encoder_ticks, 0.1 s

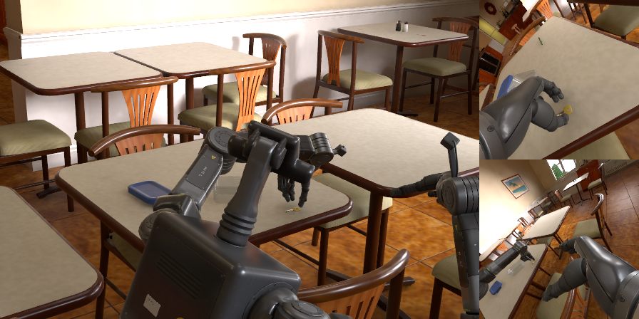R joints 96 34 -18 110 -97 83 -97, 550 -85 1022, -10 91 -40, 100 9 -5, 96, tips 15 -12 123, 21 106 124, 4 106 125, -13 107 122, -28 104 102. L joints -43 145 51 56 83 -89 103, 701 459 759, -1 1 -100, -4 -100 -1, 34, tips 15 -23 124, 23 -71 126, 6 -71 125, -10 -40 66, -21 -39 60. Torso joints 53. Camera -527 -943 1559, 55 76 -34, 81 -58 2
3137,2433,1838,3296,949,2993,945,96,15,-12,123,21,106,124,4,106,125,-13,107,122,-28,104,102,1563,3694,2628,2691,2993,1032,3221,34,15,-23,124,23,-71,126,6,-71,125,-10,-40,66,-21,-39,60,53

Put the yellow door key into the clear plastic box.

3137,2433,1838,3296,949,2993,944,96,15,-12,123,21,106,124,4,106,125,-13,107,122,-28,104,102,1559,3690,2627,2699,2992,1036,3229,34,15,-22,124,23,-71,126,6,-72,125,-10,-40,66,-21,-39,59,53
